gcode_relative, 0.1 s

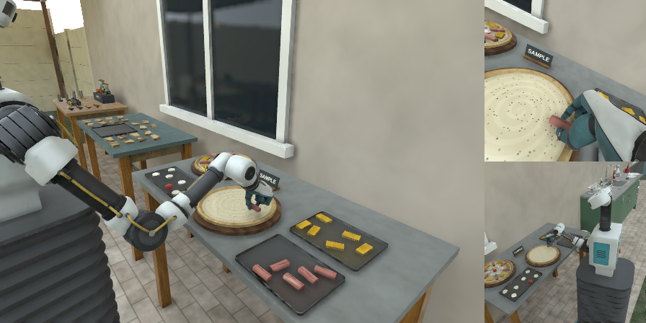R 585 -333 68, 5 25 -97, 98 -21 0, 7, tips 15 30 124, 16 61 126, 6 44 69, -10 41 61, -21 40 56. Base. Camera -121 -905 585, 70 62 -36, 67 -75 0

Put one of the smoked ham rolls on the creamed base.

G91 G1 X0.7 Y1.4 Z-7.5 A0.0 B0.0 C0.0 S0.0
